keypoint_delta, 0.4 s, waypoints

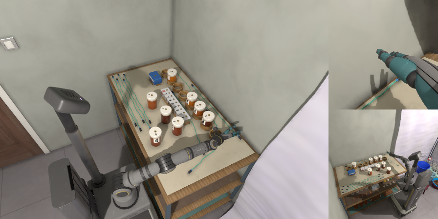R 408 1056 828, 18 23 96, 97 12 -21, 38, tips 58 74 73, 28 119 83, 4 128 87. Base. Camera 1187, 0 73 68, 100 0 0

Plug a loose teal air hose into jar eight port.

R500546500496500501505501500t501500500i500500500m500501500 B500500500
